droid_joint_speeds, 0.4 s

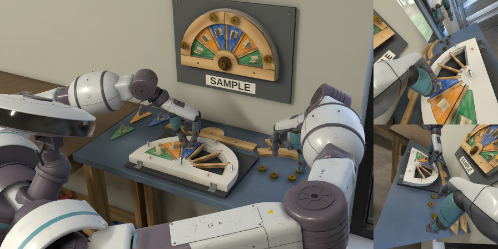R joints 137 36 -94 77 126 -68 -51, 845 -89 950, 0 1 -100, 5 100 1, 60, tips 21 3 154, 21 113 155, 9 54 93. L joints 107 67 -62 114 82 -59 6, 737 256 898, 9 -6 -99, -76 64 -11, 0, tips 21 -48 153, 25 -67 155, 9 -55 79. Torso joints 264. Camera -110 -924 1755, 51 72 -48, 80 -60 -5

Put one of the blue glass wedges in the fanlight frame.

[0.00, 0.00, 0.00, 0.00, 0.00, 0.00, 0.00, 0.50, 0.000, 0.000, 0.000, 0.000, 0.000, 0.000, 0.000, 0.000, 0.000, 0.00, 0.00, 0.00, 0.00, 0.00, 0.00, 0.00, 0.95, 0.002, 0.027, 0.000, -0.003, -0.022, 0.000, 0.000, 0.002, 0.021, 0.000]
